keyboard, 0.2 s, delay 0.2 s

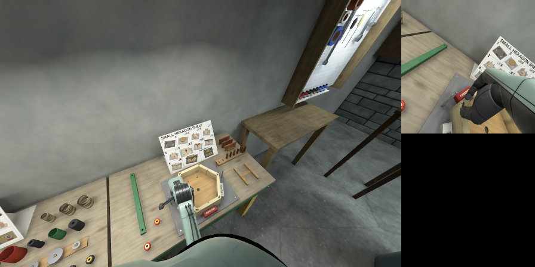R -144 790 347, -1 100 -2, -41 1 91, 9, tips 20 36 149, 21 76 151, 8 52 87, -13 49 78. Base. Head 28 42. Camera 902, 0 67 74, 100 0 0

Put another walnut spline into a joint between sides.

> r5 z8 thumb 0 -2 0 index 0 2 0
